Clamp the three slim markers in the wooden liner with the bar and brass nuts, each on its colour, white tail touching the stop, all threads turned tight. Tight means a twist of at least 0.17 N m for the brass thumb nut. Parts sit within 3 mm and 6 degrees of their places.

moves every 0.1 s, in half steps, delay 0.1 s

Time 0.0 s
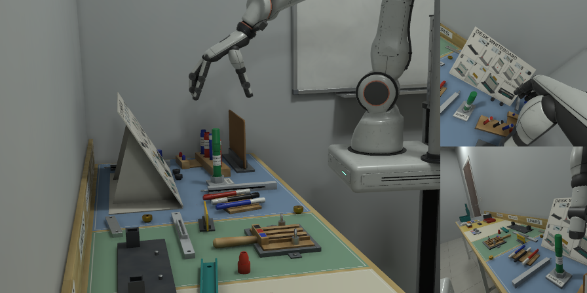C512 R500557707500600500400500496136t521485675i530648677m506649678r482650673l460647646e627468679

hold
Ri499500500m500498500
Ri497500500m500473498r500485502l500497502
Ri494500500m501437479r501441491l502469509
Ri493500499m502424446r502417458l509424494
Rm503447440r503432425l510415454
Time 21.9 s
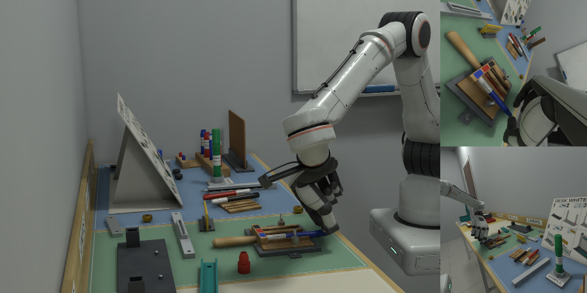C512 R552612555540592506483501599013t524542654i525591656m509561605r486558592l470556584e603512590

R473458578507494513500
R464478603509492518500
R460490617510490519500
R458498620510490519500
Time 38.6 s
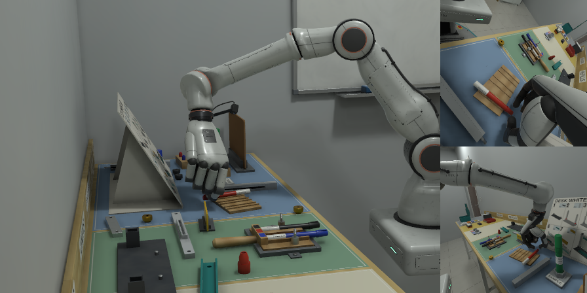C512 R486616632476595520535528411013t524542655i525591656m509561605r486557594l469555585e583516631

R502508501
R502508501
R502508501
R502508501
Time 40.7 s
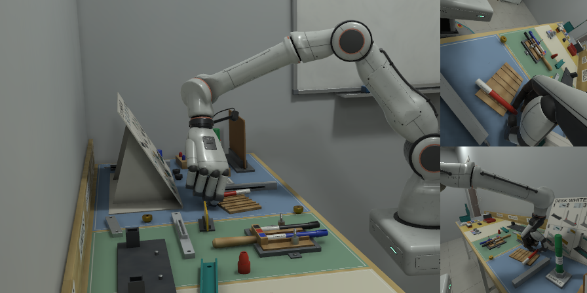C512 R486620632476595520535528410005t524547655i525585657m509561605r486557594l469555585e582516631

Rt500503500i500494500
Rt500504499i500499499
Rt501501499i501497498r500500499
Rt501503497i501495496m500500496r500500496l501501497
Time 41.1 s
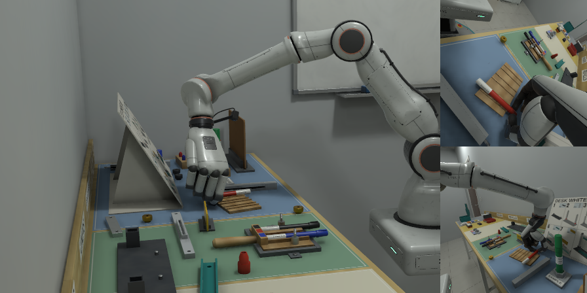C512 R486620632476595520535528411001t524549655i526581658m509561605r486557594l469555585e582516631

Rt501505497i502492496l501501496
R503492499t500506497m500500495r500500496
R503480499t500507498i501493497m500500495r500500496l501501496
R503458499500504500500r500500496
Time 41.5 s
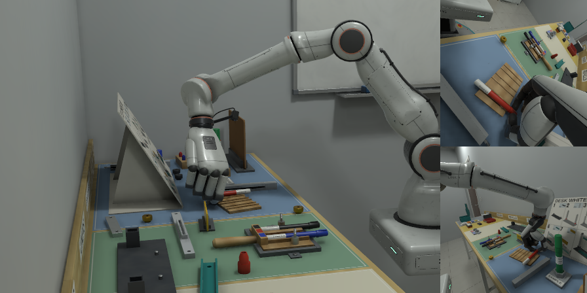C512 R486620632476595520535528410000t525549654i527579656m509562601r486557590l470556581e582516631

R505436496500508500500t501507498m500500496r500501496l501501497
R515426485498522499500m500500496r500501496l500501497
R529432470497540496500
R537450463496552495500m500500496r499501496l500501497
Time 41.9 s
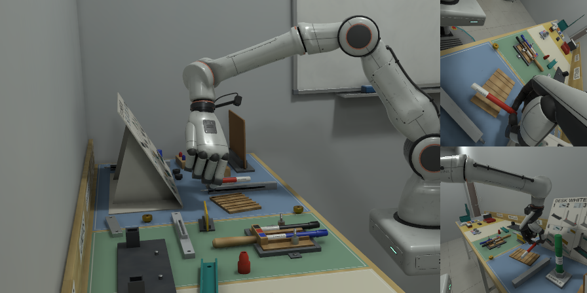C512 R487607630477595521527527408000t524550654i526579656m509562595r486558585l470557577e587513630

R541470460495556497500
R541486460494558499500m500501497r499501497l500501497
R542494459494558499500
R541498460494558499500m500502498r500502499l500501499
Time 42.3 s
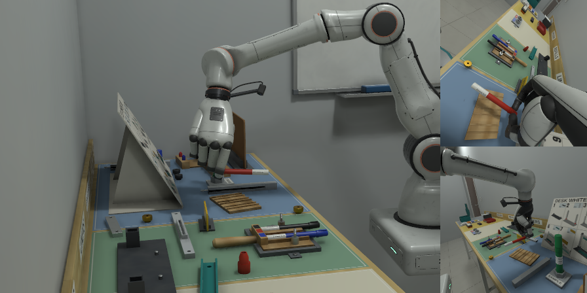C512 R496600622490596525487524404000t524550654i526579656m509562591r486559581l469559573e602506626

R541498460495558502500
R541498460495558502500
R543498461494556503500
R543498461494556503500
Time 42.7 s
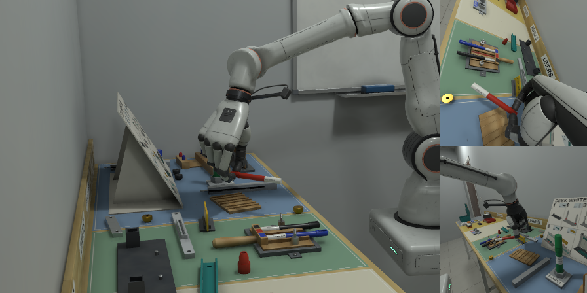C512 R505600613502597524446521419000t524550654i526579656m509564589r486560580l469560572e617502623

R542498463494554503500
R536498465495550502500
R535498467496548503500
R533498467496546503500
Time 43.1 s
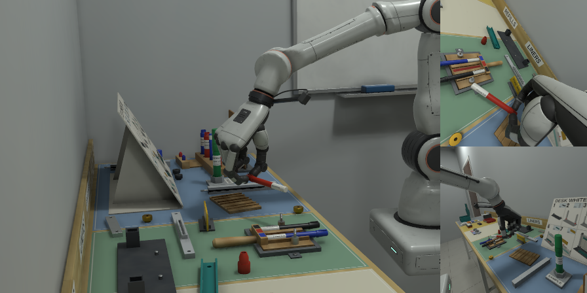C512 R514600604509598517417517447000t524550654i526579656m509564589r486560580l469560572e632500622

R534498470496544503500
R533498472496544503500
R532498469498544504500
R533500467499544502500
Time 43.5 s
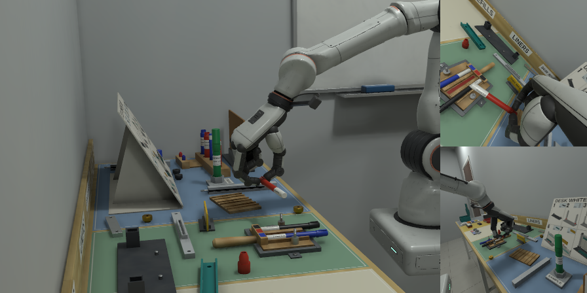C512 R522600597511599511403513478000t524550654i526579656m509564589r486560580l469560572e642501625

R533500467497546501500
R534500468498548504500
R539498464498552504500
R541498460498554504500
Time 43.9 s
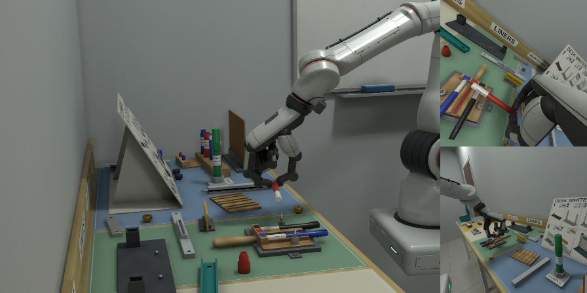C512 R529600590511599506401510512000t524550654i526579656m509564589r486560580l469560572e645501628

R541500460500556504500
R542502459501558503500
R543502457500558500500
R543502457500558500500
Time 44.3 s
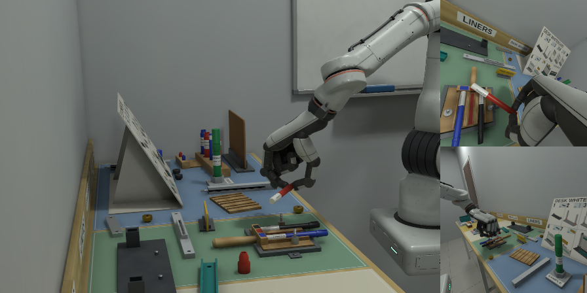C512 R538600581507600501415505553000t524550654i526579656m509564589r486560580l469560572e640501629

R545502456502558501500
R545506456502558501500
R544508455501558498500
R542514459501554498500
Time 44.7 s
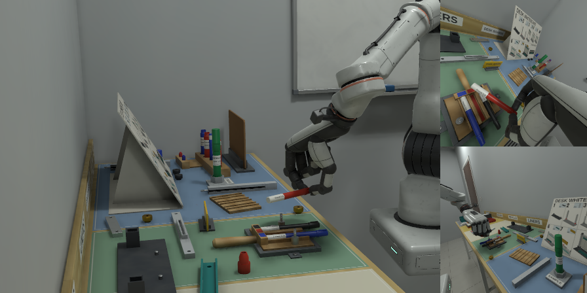C512 R547600571503600500446502584000t524550654i526579656m509564589r486560580l469560572e631500621

R537522463501550498500
R527534474501538498500
R518544482500524496500
R511538492500512496500
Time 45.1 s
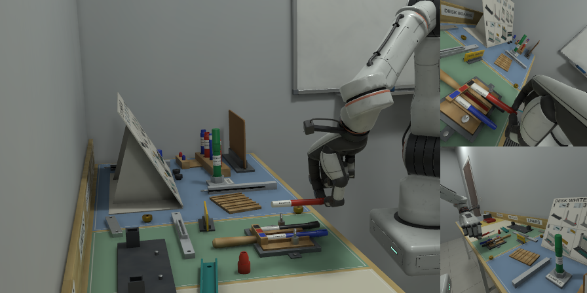C512 R555605563500600501479499598000t524550654i526579656m509564589r486560580l469560572e623502609

R503526499
R501514503
hold
hold
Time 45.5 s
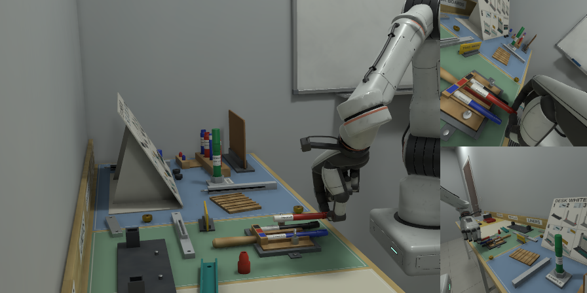C512 R556611562502600501485499599000t524550654i526579656m509564589r486560580l469560572e620503605

hold
R499502502499500497500
R499506502501502494500
R497508501500504491500
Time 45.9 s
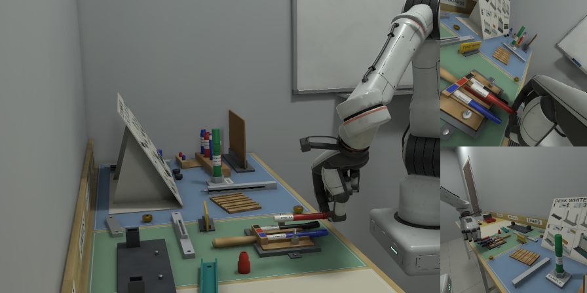C512 R556611562503600501485500599000t524550654i526579656m509564589r486560580l469560572e620503605

R496508503500504491500
R498508504502502492500t502507497r499501499
R499510502502502492500
R499510502
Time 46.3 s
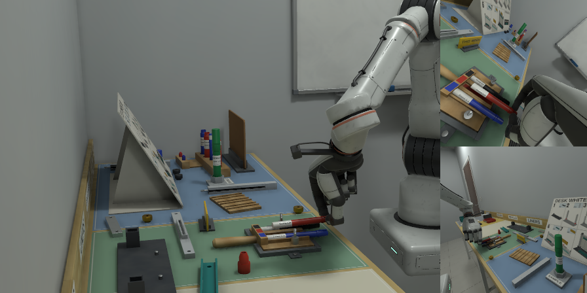C512 R556613562510600502487500599000t524550654i526579656m509564589r486560580l469560572e617504602

R499508502
R501508503
R501510503
R501508503
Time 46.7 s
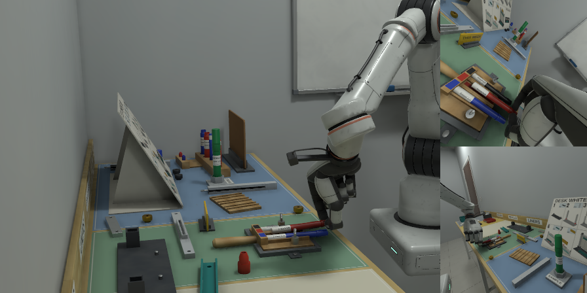C512 R556616562512599502488499599000t525550654i526579656m509564589r485561579l469560572e615505601

R502506501
R500504500
R499502502
R501500503
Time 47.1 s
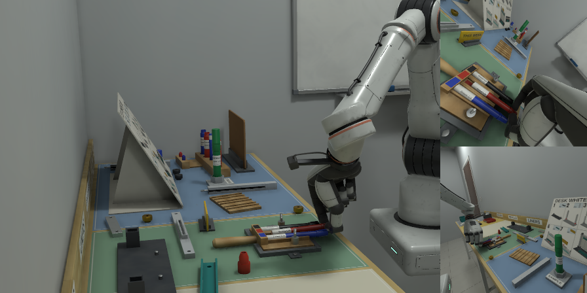C512 R556618562512599502488499599000t525550654i526579656m509564589r485561579l469560572e615505600

hold
hold
Rt501506498i501494497
Rt501502499i501498499
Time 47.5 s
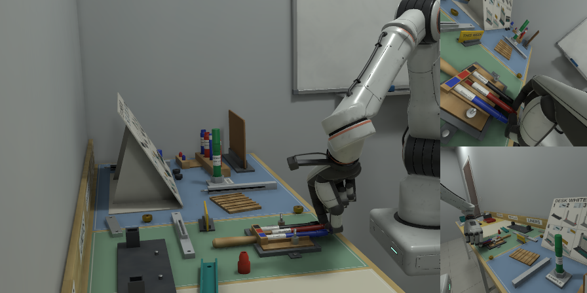C512 R556618562512599502488499599000t525550654i526579656m509564589r485561579l469560572e615505600

Rt500499500i500501500
Rt500499500
Rt500498500i499501500
Rt500498500i499502500
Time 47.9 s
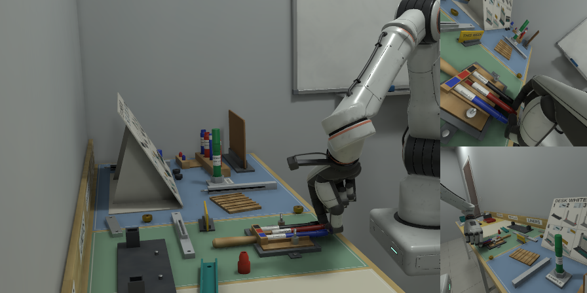C512 R556618562512599502488500599003t524549654i526581657m509564589r485561579l469560572e615505600

Rt500495500i499505499m500500501r500500501l500500501
Rt500492500i499509499m500499507r501497504l500500504
Rm500497510r500497509l501497507
Rt500495501m499498511r500500506l502496508
